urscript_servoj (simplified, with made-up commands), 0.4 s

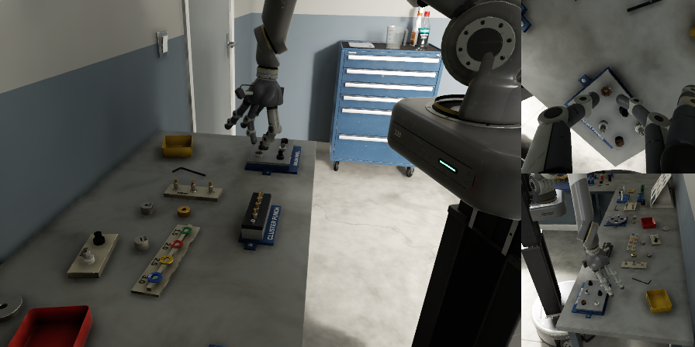R joints 54 50 -21 95 22 50 -45, 287 -529 84, 11 6 -99, 44 -90 0, 28, tips 0 -27 176, 30 122 159, 0 24 177, -30 122 159. Torso joints 884. Camera 508 483 483, -19 -88 -44, -98 21 2
servoj([0.9480, 0.8742, -0.3733, 1.6662, 0.3877, 0.8770, -0.7921])
rq_move(207)
set_thumb([0.000, -0.027, 0.176])
set_index([0.030, 0.122, 0.159])
set_middle([0.000, 0.024, 0.177])
set_ring([-0.030, 0.122, 0.159])
set_torso([0.884])

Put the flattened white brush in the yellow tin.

servoj([0.8745, 0.9275, -0.4035, 1.6750, 0.3978, 0.7770, -0.7025])
rq_move(204)
set_thumb([0.000, -0.028, 0.175])
set_index([0.030, 0.124, 0.157])
set_middle([0.000, 0.026, 0.178])
set_ring([-0.030, 0.124, 0.157])
